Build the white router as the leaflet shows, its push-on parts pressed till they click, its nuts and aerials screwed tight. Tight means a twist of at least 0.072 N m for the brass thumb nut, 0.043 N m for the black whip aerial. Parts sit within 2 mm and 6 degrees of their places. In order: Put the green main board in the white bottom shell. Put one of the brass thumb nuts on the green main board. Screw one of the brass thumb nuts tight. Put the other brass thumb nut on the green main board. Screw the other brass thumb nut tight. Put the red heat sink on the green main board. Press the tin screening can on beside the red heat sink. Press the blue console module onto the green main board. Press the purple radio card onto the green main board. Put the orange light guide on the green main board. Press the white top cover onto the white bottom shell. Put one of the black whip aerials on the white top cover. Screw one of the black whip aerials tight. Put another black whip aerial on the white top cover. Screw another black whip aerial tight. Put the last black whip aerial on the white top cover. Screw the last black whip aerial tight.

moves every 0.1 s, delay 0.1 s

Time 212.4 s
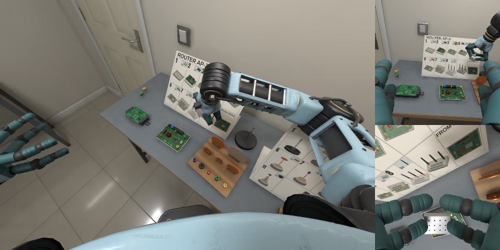C554 R515607341505593536548529418006t519488607i519510605m481519609r481481609e585571305 L416569293560507580580493441112t519566631i519434631m481434631r481566631e421609200

R439561493483472487500
R444563493485474489500
R450564494486477492500
R463561495489481494500
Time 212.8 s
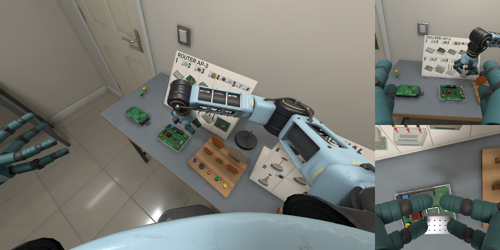C554 R497627339511597521573507432006t519488607i519510605m481519609r481480609e566576309 L416569293560507580580493441112t519566631i519434631m481434631r481566631e421609200

R476556496492486497500
R488545498
R496533499
R500520499
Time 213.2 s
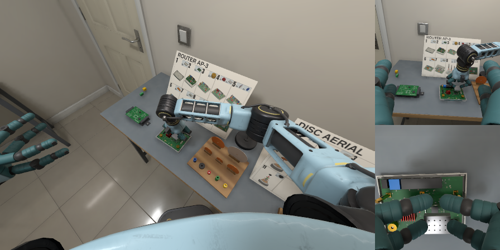C554 R491642338512598515580499441006t519488607i519510605m481519609r481480609e557580307 L416569293560507580580493440112t519566631i519434631m481434631r481566631e421609200

hold
R501504499
R501501499500500500500
hold
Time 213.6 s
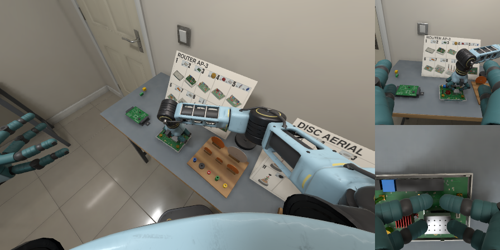C554 R491645338511598515581500441006t519488607i519510605m481519609r481480609e557581307 L416569293560507580580493440112t519566631i519434631m481434631r481566631e421609200

hold
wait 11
R500492499498489500500
R500485498495475499500
R498483496492457498500
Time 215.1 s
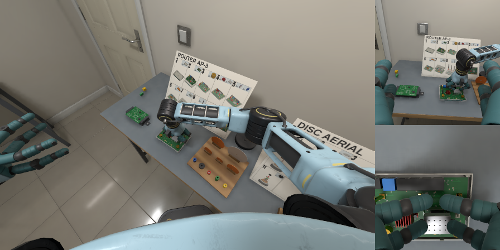C554 R490643338510598515586499448006t519488607i519510605m481519609r481480609e557580307 L416569293560507580580493440112t519566631i519434631m481434631r481566631e421609200

R497486495489442497500
R495491493488432497500
R494494492488427498500
R494497492489425500500
